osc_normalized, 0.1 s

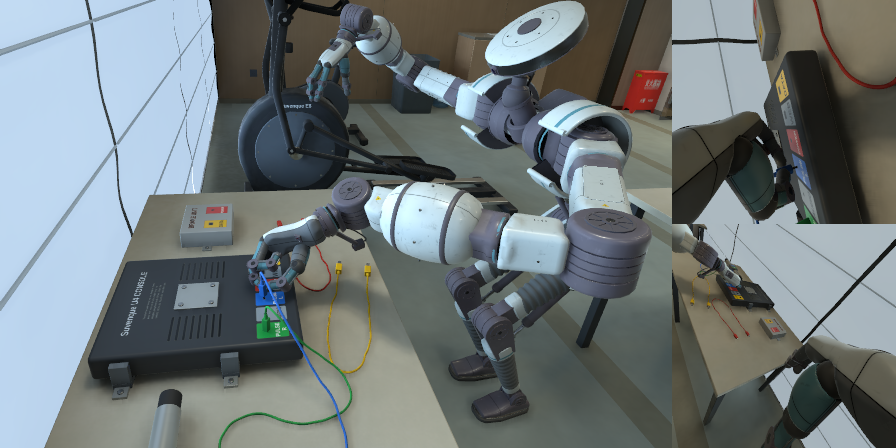R 603 -383 289, 0 0 -100, 87 50 0, 119, tips 21 -14 152, 30 130 154, 6 130 154. L 902 372 89, 54 68 -50, -75 66 9, 0, tips 25 -43 134, 27 -69 136, 9 -56 79. Base. Camera 947 1106 635, -22 -85 -48, -97 22 5

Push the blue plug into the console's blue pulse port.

[0.000, 0.000, 0.000, 0.000, 0.000, 0.000, -1.00, 0.000, 0.000, 0.000, 0.000, 0.000, 0.000, 0.000, 0.000, 0.000, 0.003, 0.000, -0.019, 0.000, 0.000, 0.000, 1.00, -0.002, -0.012, -0.009, 0.003, 0.012, -0.011, 0.000, 0.000, 0.000, 0.000, 0.000, 0.000]
